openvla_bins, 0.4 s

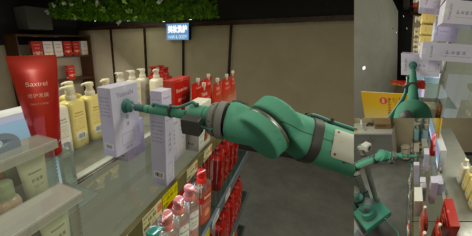R -115 -27 551, -87 -14 47, 12 87 49, 0. Camera 1652, -1 -95 -30

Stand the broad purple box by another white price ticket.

148 192 101 127 123 127 0
